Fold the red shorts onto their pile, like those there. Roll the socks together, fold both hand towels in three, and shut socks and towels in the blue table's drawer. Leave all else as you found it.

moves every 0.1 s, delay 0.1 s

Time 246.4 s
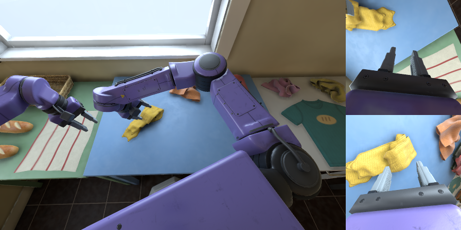C557 R462631334535588533564452560063e524567327 L410622310526596501430520432039e370557230 E476557

R502501502483501519506
R502504502483502519500e538532507
R502506502483502519506
R502508502484502517500
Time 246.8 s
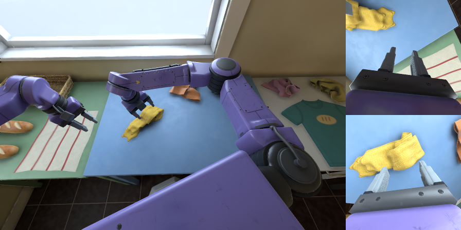C557 R463632335513598513572482567082e541578331 L410622310526596501430520432039e370557230 E476557

R502510502486502516500
R502509501488502513500
R501507501491502510500
R501504500495501506500
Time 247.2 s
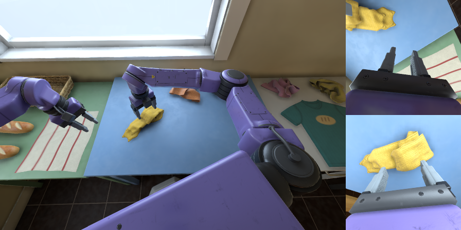C557 R463635335498600498575502567082e548585331 L410623310526597501430520432039e370557230 E476557

R500502500497500503503
hold
hold
hold
